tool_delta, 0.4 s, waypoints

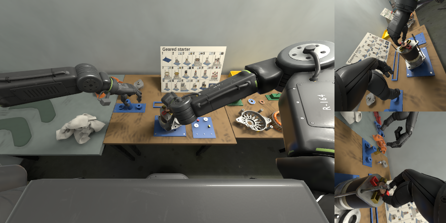R 16 434 323, 21 90 37, -67 -15 73, 5, tips 14 26 104, 15 50 106, 5 38 53, -9 36 47, -18 35 43. L -158 407 325, 1 100 0, -82 1 -57, 39, tips 13 -14 104, 20 -65 105, 5 -66 105, -8 -34 56, -18 -33 50. Base. Head 0 56. Camera 623, 0 83 56, 100 0 0

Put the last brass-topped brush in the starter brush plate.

R484500475500501498504t499499500i498504500m500499509r500498504l501497506 L500500500500500500499t500500500i500500500m500500500r500500499l501500500 B500500500 E500499
